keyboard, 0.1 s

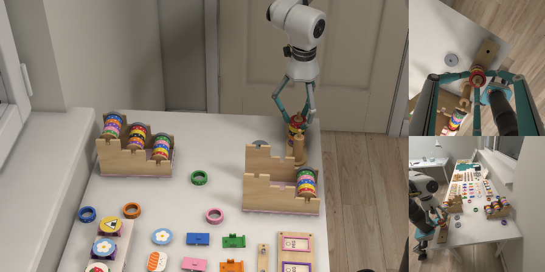R 228 1019 1284, 0 100 0, 99 0 -13, 41, tips 0 -25 199, 24 15 199, -24 14 199. Base. Camera 1115, -1 64 77, 100 2 0

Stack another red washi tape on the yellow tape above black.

> a1 r8 q1 z8 thumb 0 -5 0 index 4 2 0 middle -3 2 0
